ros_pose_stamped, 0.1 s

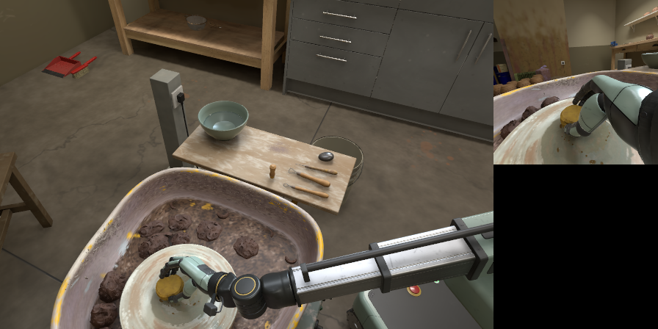R 340 834 -3, 16 72 -68, 94 10 32, 45, tips 16 16 125, 21 76 125, 4 77 125, -13 72 122. Camera -78 778 794, 67 -24 -70, -34 -94 0
pose: {position: {x: 0.3398, y: 0.8339, z: -0.0034}, orientation: {x: -0.566, y: -0.720, z: -0.361, w: 0.174}}
gripper: {position: 0.0453}
thumb: {thumb_x: 0.0157, thumb_y: 0.0159, thumb_z: 0.1249}
index: {index_x: 0.0209, index_y: 0.0756, index_z: 0.1251}
middle: {middle_x: 0.0035, middle_y: 0.0768, middle_z: 0.1255}
ring: {ring_x: -0.0131, ring_y: 0.0721, ring_z: 0.1221}

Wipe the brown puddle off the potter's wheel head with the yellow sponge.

pose: {position: {x: 0.3045, y: 0.8461, z: -0.0036}, orientation: {x: -0.566, y: -0.720, z: -0.362, w: 0.174}}
gripper: {position: 0.0300}
thumb: {thumb_x: 0.0147, thumb_y: 0.0201, thumb_z: 0.1246}
index: {index_x: 0.0209, index_y: 0.0757, index_z: 0.1251}
middle: {middle_x: 0.0039, middle_y: 0.0745, middle_z: 0.1248}
ring: {ring_x: -0.0129, ring_y: 0.0699, ring_z: 0.1218}
